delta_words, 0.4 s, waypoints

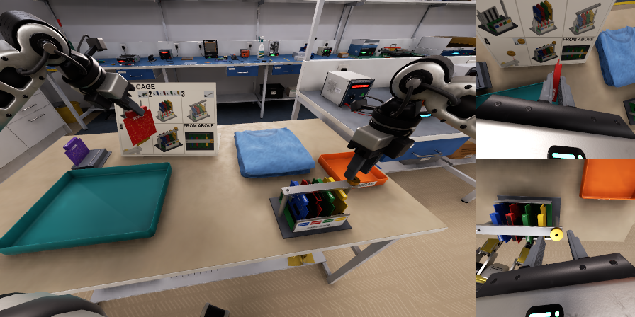R 294 275 278, 0 100 0, 92 0 39, 44. L -290 187 435, 15 81 56, 96 1 -27, 11. Base. Head 16 40. Camera 443, 0 64 76, 100 0 0

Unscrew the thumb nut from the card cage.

R right 2 down 26 near 2 tipaway 0 L right 0 close 11 B500500500 E500500
